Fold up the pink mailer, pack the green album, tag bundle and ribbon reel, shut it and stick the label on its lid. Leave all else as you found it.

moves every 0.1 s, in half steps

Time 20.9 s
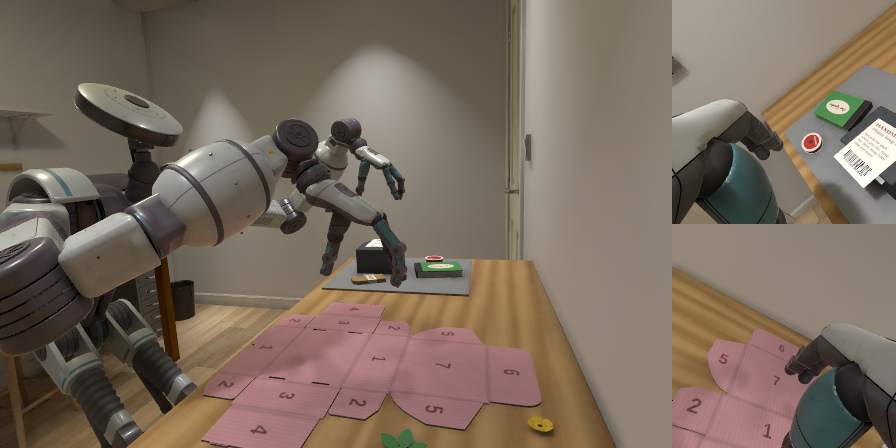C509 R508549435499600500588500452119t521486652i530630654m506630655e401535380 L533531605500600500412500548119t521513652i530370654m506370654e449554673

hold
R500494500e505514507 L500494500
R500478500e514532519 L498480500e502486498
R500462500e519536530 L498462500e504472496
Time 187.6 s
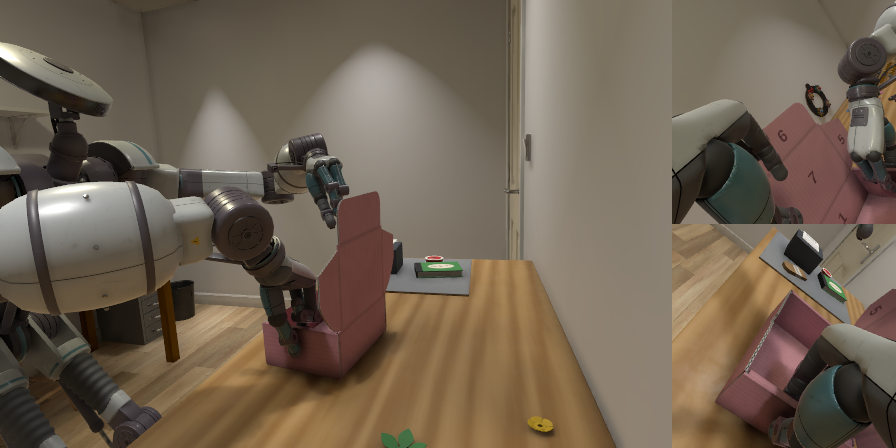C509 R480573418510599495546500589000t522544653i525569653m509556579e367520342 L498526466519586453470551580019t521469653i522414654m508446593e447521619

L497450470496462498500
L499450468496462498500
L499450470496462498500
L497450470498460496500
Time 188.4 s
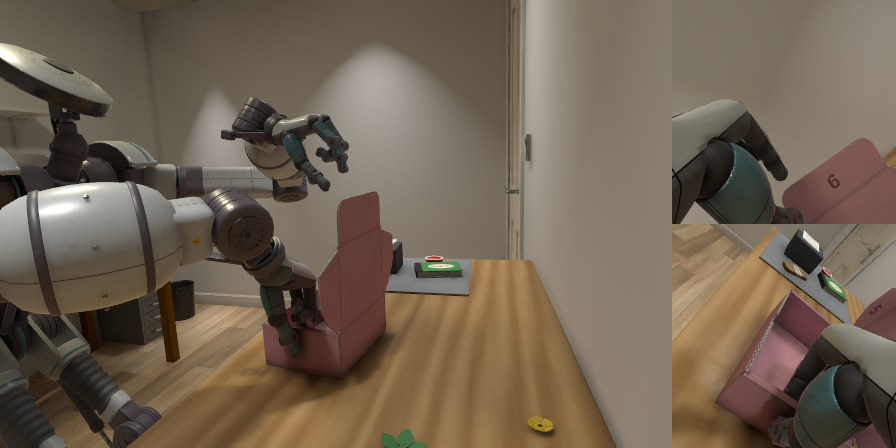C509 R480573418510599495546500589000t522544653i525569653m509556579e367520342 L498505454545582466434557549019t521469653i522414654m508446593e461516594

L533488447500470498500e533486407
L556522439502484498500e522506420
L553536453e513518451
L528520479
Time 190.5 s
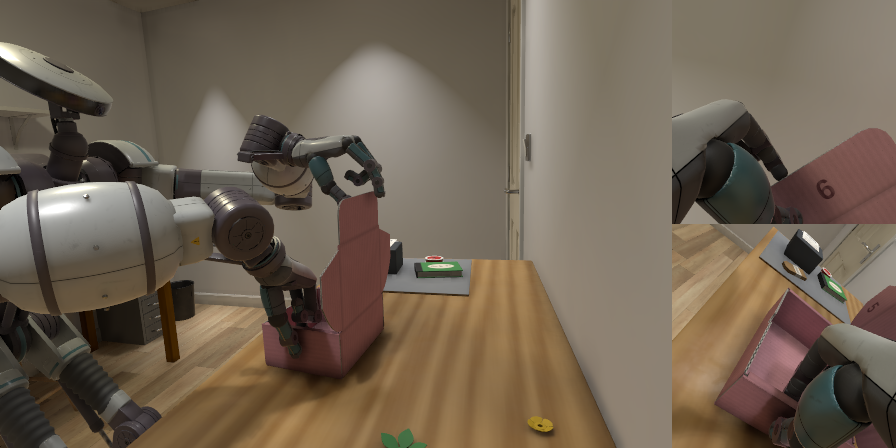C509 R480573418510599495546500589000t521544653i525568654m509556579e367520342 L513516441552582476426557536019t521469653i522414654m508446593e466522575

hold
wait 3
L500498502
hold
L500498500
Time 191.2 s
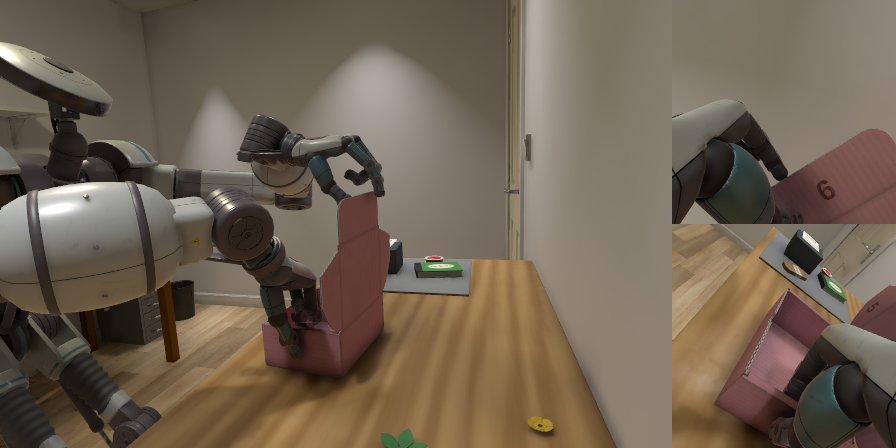C509 R480573418510599495546500589000t521544653i525568654m509556579e367520342 L513516441552582476426557536019t521469653i522414654m508446593e466521575

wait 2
Lt500497500i500502500
Lt500495500i500504500
hold
Lt500496500i500504500
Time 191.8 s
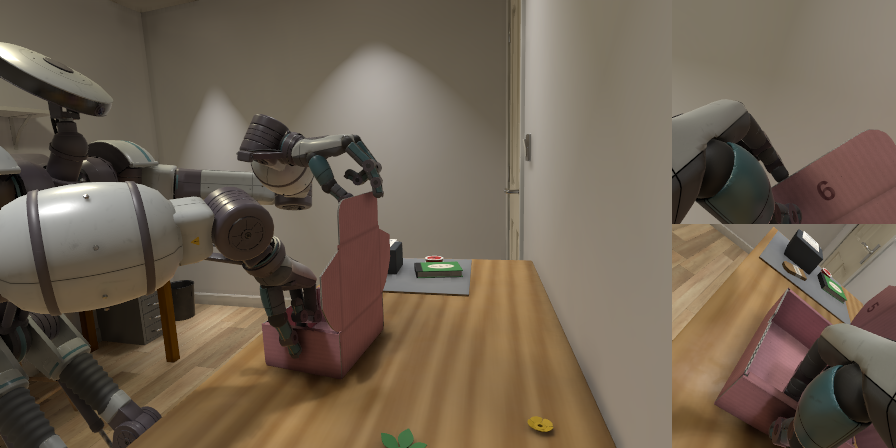C509 R480573418510599495546500589000t521544653i525568654m509556579e367520342 L513516441552582476426557536013t521465653i523417655m508446593e466521575

Lt500496500i500504500
Lt500496500i500504500
Lt500496500i500504500
Lt500496500i500504500
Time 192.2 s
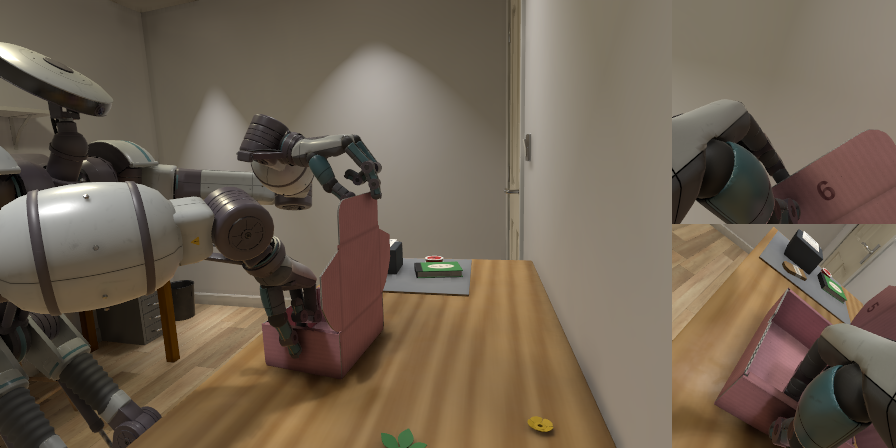C509 R480573418510599495546500589000t521544653i525568654m509556579e367520342 L513516441552582476426557536007t521460653i523421655m508446593e466521575

Lt500496500i500504500
Lt500496500i501504500
Lt500496500i501504500
Lt500496500i501504500
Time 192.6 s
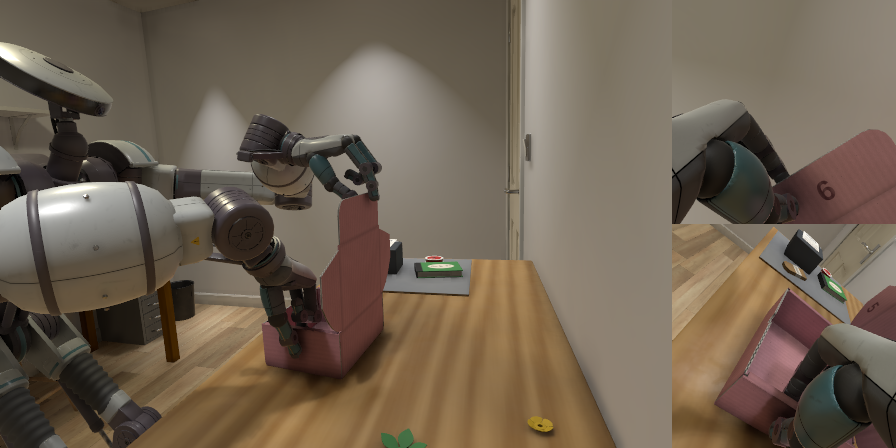C509 R480573418510599495546500589000t521544653i525568654m509556579e367520342 L513516441552582476426557536000t521455653i524427655m508446593e466521575

Lt500496500i500504500
Lt500501500i500504500
Lt500496498i500504498m500500499
Lt501487495i502512495m501500496
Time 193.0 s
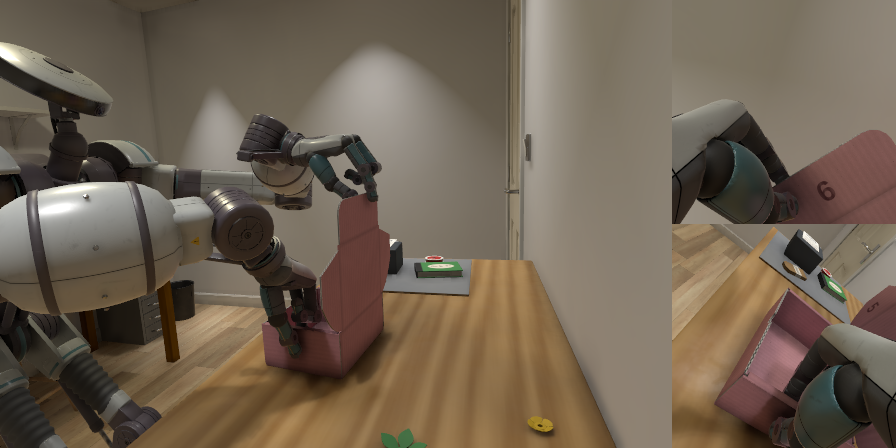C509 R480573418510599495546500589000t521544653i525568654m509556579e367520342 L513516441552582476426557536000t522454653i524430654m508446593e466521575

Lt502477492i503519492
Lt502477491i503519492m500500496
Lm500500496
Lt502479492m500500496
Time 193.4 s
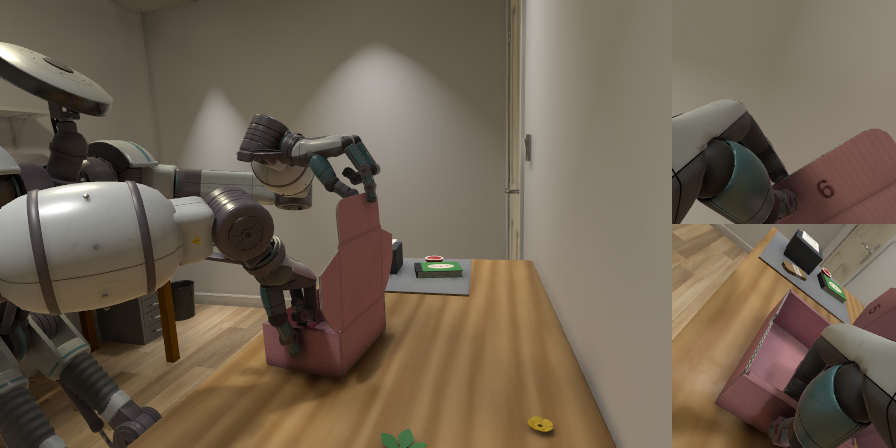C509 R480573418510599495546500589000t521544653i525569654m509556579e367520342 L513516441552582476426557536000t522451652i525432653m509445587e466521575

Lt502480492m500500496
Lm500500496
hold
L485502509497500494500m500500496
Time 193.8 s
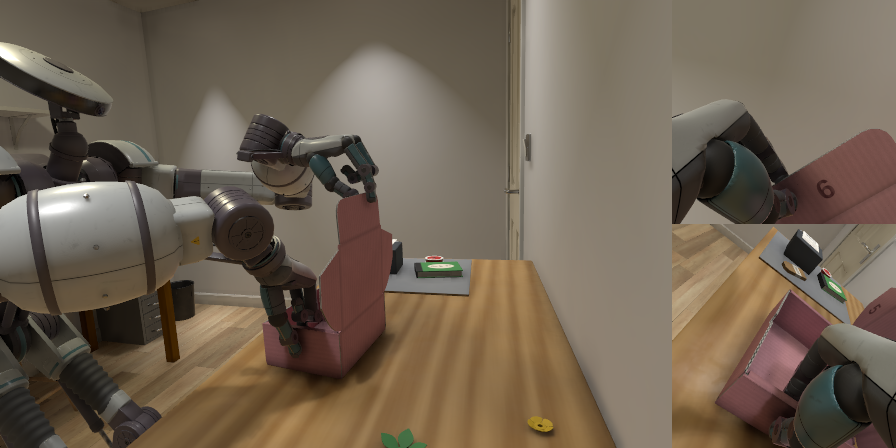C509 R480573418510599495546500589000t521544653i525569654m509556579e367520342 L513516441552582476426557536000t522451652i525432653m509445583e466521575

L458506520493500485500e491516529
L445512527490500481500e487526535
L451516525490500479500m500499498e487532535
L468522515490500481500e488534525
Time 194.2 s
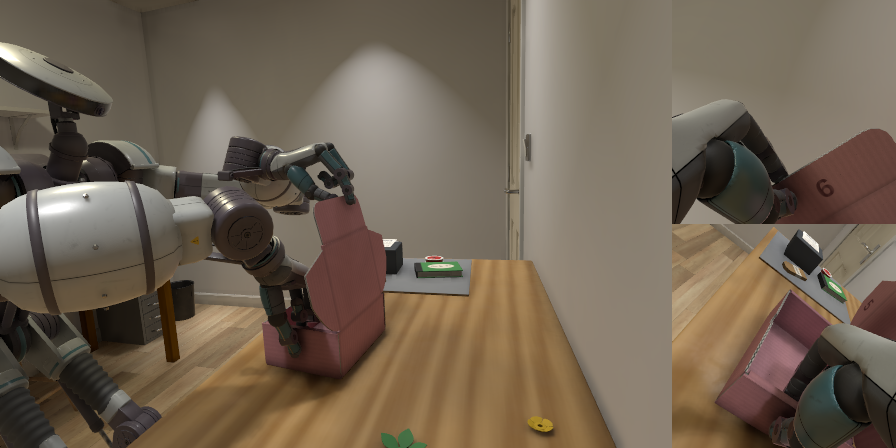C509 R480573418510599495546500589000t521544653i525569654m509556579e367520342 L503518446563572470435569531000t522450652i525432653m509445579e464526582

L487522505492500483500
L502524500493500485500
L506530497493500485500
L515542493494500481500t502485495i504521492
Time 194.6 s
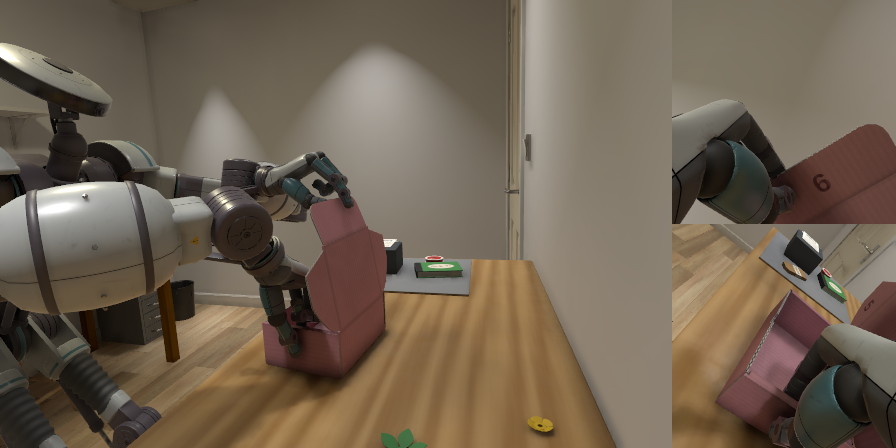C509 R480573418510599495546499589000t521544653i525569654m509556579e367520342 L502520446571562466444579526000t521445650i524428654m509444579e462533584

L529556487492500479500e486550503
L544572480490500477500t502488495i504523491e484558496
L553576475490500479500e485560490
L548572477492500481500e485554487
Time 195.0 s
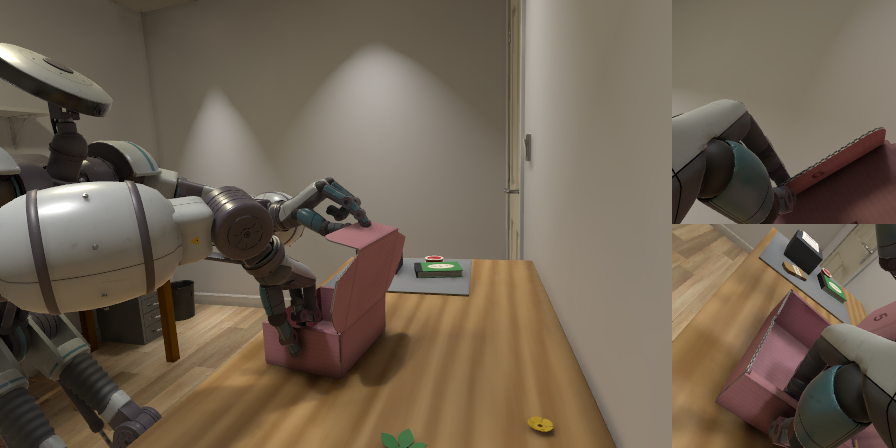C509 R480573418510599495546499589000t521544653i525569654m509556579e367520342 L509530443579548463456587521000t522447651i524428655m509444579e459543584

L540564482495500487500t502483493i504521492e489540487
L525552488499500494500
L515534495
L506522499502500502500
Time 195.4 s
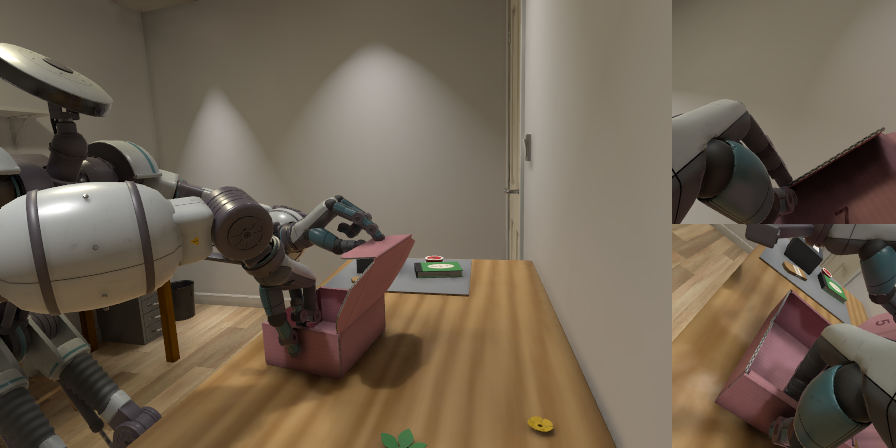C509 R480573418510599495546500589000t521544653i525569654m509556579e367520342 L515537440583540461464592517000t523448651i525426655m509444579e457550582

hold
hold
L496500502505500509500t501488495i502515495
L489484505507500513500t500497499i500504499
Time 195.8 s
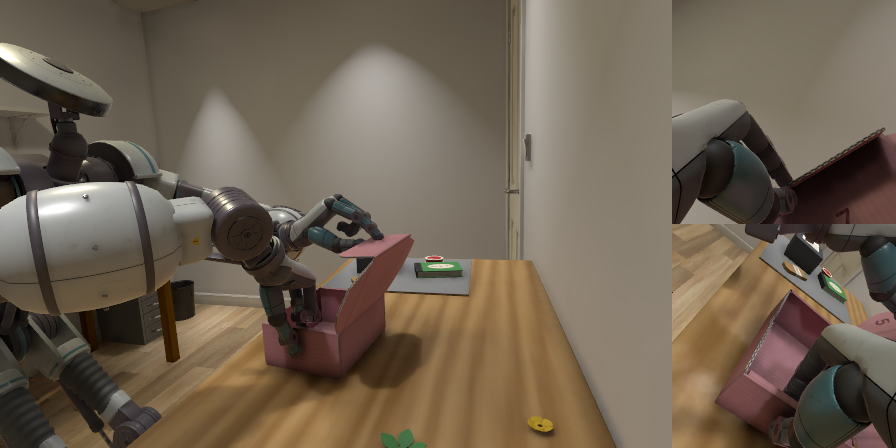C509 R480573418510599495546500589000t522544653i525569654m509556579e367520342 L514537441583541461463591517000t522448651i525427655m509444579e457549582

L485470509509500515500t500501500i500499500e511464507
L481458510508500517500e514454505
L470438515510500519500t500501500i500499500e515444508
L456422522510500521500t500501500i500499500e517432508
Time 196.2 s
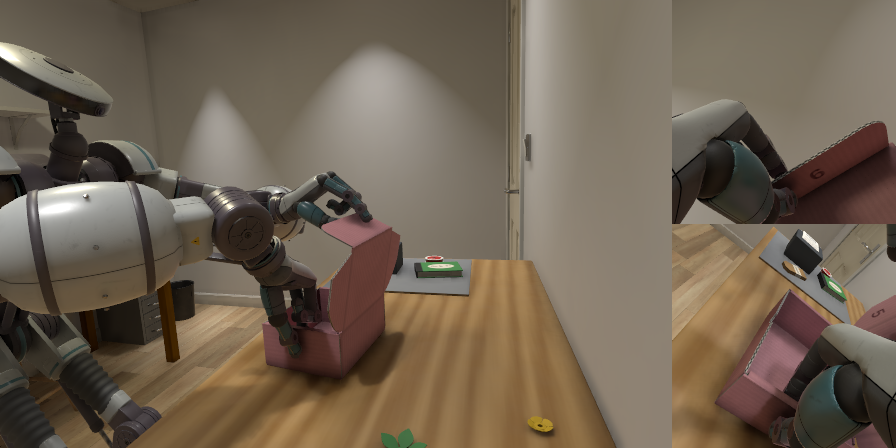C509 R480573418510599495546500589000t521544653i525569654m509556579e367520342 L508526444577553464452585523000t522450652i525425655m509444579e460541584

L447424525512500525500t500504500i500496500
L447442525513500527500t500511501i499493500m500501505
L466468515510500519500t499515501i498491500m500500507
Lt499513501i498494500m500500507
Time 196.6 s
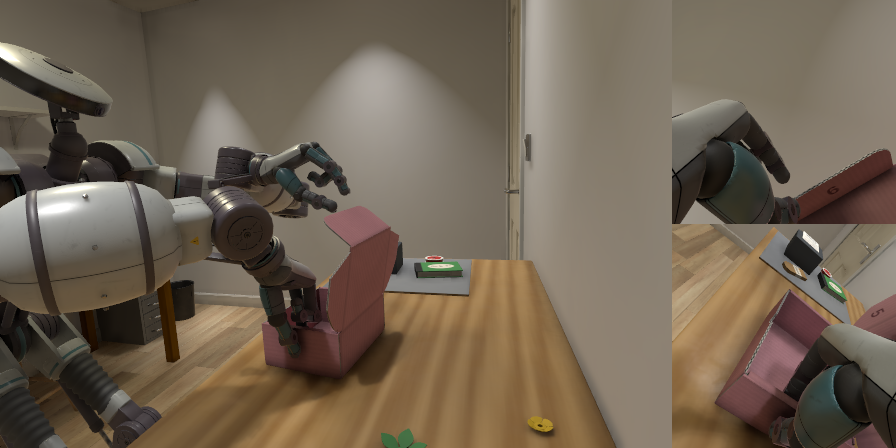C509 R480573418510599495546500589000t521544653i525569654m509556579e367520342 L499516448568566468440575529010t522462653i524417655m509445584e462529585

Li499498500m500500507
Lt500504501m500501506
Rt501511497i502488495 Lm500500502
Lt500506501i500493501m500500504
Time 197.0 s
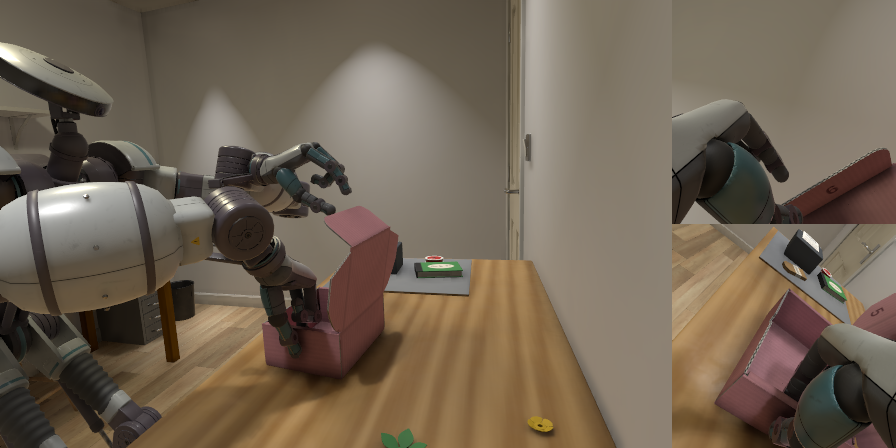C509 R480573418510599495546500589000t521544653i525568654m509556579e367520342 L499516448567567468440575529017t521468654i523416655m509445590e463529584

Lt500519502i500481502m499499522
L500500500t500531501i500465500m497469554
Lt500539498i505467498m497438558
Lt500529496i507478497m498428537
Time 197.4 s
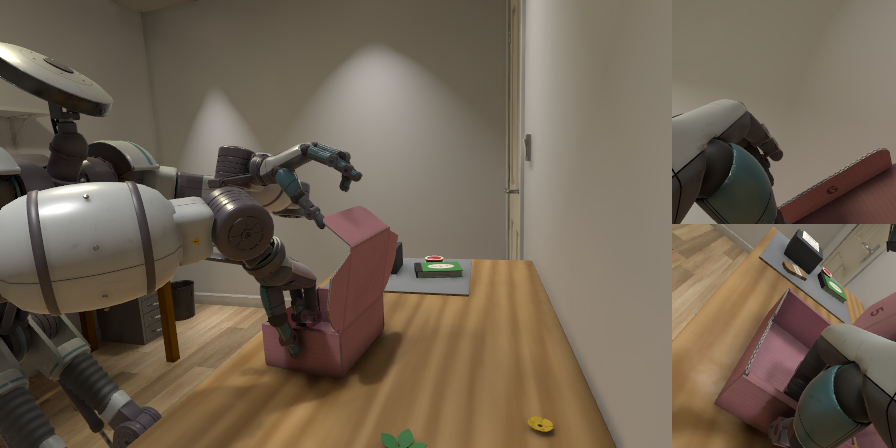C509 R480573418510599495546500589000t521544653i525568653m509556579e367520342 L499516448567567468440575529093t521504654i526379655m506403651e463529584

Li506487498m500460511
Lm500479500
hold
Rt501510497i502489496 L500500502t500496502i500503501m500500499
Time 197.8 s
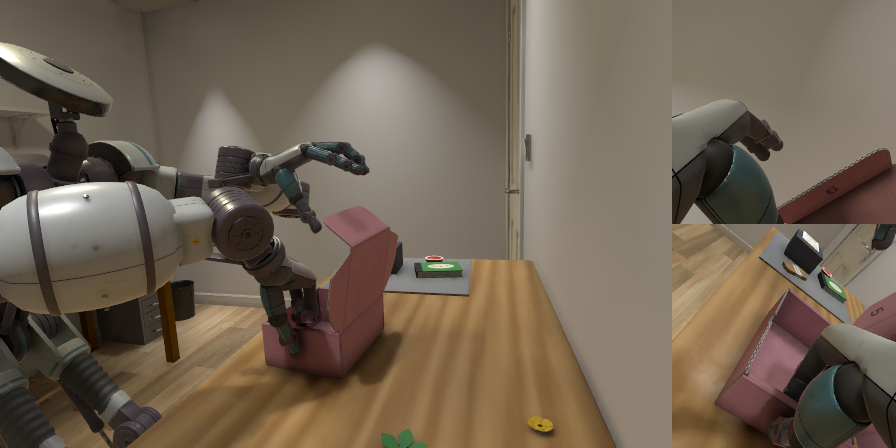C509 R480573418510599495546500589000t521544653i525568653m509556579e367520342 L499516448567567468440575529119t521513652i530370653m506371655e463529584

Rt501505499i501495498 L495506528505504509500t500492502i500508501m500504500
R500498500t500499500i500501500 L492512562512512519500m500505500e478468580
L488514585518518526500i500502500m500501500
R500496504t500499500 L487514591517518530500t500491501i500503501m500503500
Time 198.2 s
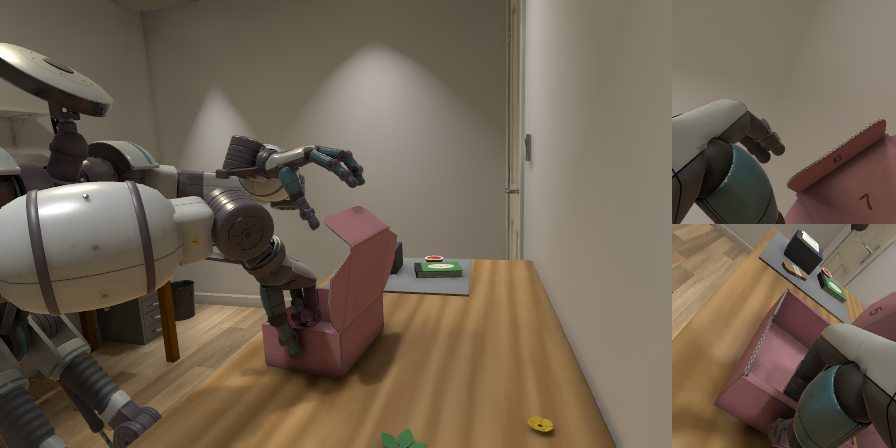C509 R480573418510599495546500589001t521542654i525570654m509556579e367520341 L496519461555578470434562541109t521506653i530377655m506376654e459524598

Rt500499500i500501500 L487516589519518530500t501500500i500501500m500502500
R500498498t500498500i500502500 L488518587519518530500t500502500i500500499e451458596
R500488498t500494500i499506500m500499502 L490518581519520530500t500504499i500499499e451458586
R500474500t500491500i498511501m500501505 L494516578518524526500i500499500e450466576
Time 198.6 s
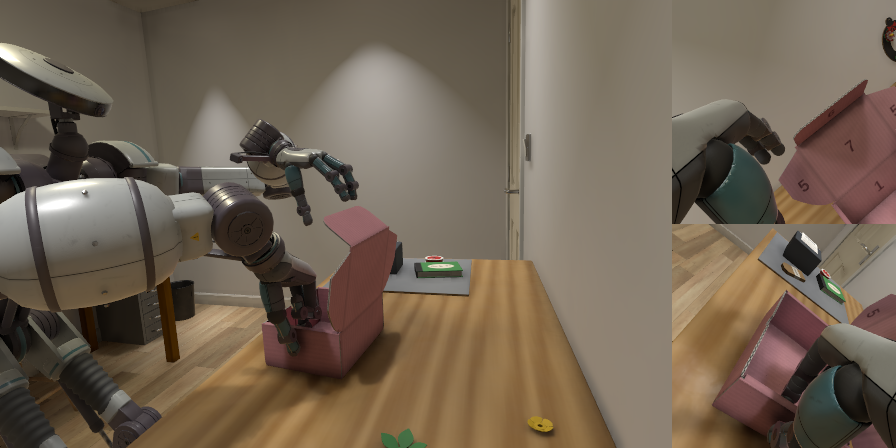C509 R480571418510599495546499589007t521538654i524574654m509556580e367519341 L493524479533591475430541558107t521506653i530378654m506378654e448516618

R498462500t500490500i498514501m500500506 L502514564516528520500
R498452500m499499509 L509510549515532513500
R496436500m499498507e500470498 L515510536513536507500
R492414497502500502500m500500503e500462498 L517508528512536505500
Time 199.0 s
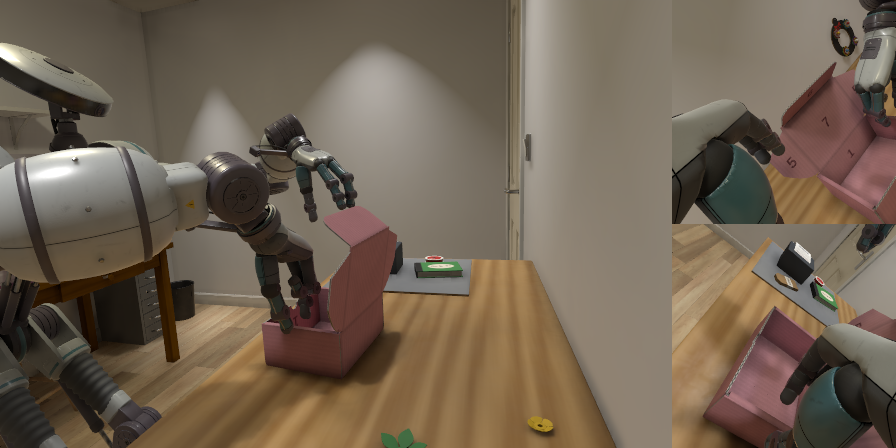C509 R479559418510599495546499589020t521530653i523587655m508554589e367515341 L494526489521596479444529578108t521506653i530378655m506378654e441512628

R474416475508498501500m500500503e469474485 L517508528512536503500
R449440447516498500500e432494471 L516508526512536503500
R433464423524496498500e405512465 L516508524512536503500
R428470415526496499500m500500502e399516468 L516506522512536503500
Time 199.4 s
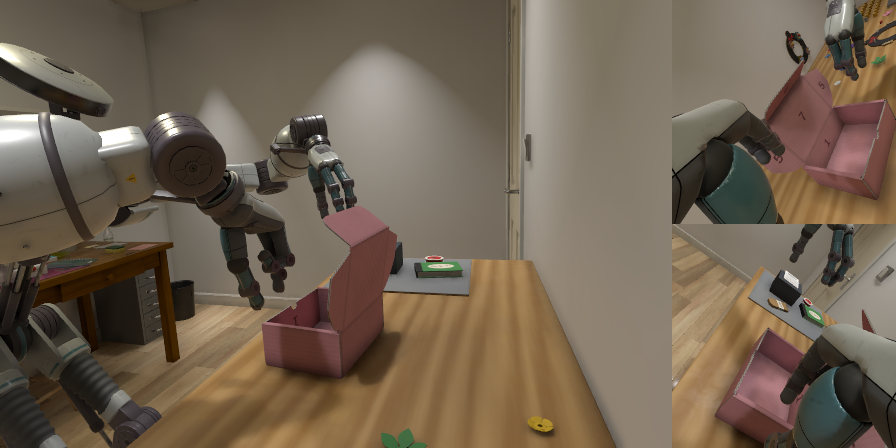C509 R469546407511599508544488589021t521530654i523587655m509555591e355512336 L497528495514598483466521592108t521506653i530378655m506378654e440512629

R428474415526496499500e396510472 L518508524514536503500
R429474421526494499500 L518510526514536503500
R449482445518496500500 L517510528512536503500
R478494474 L518508526512536503500
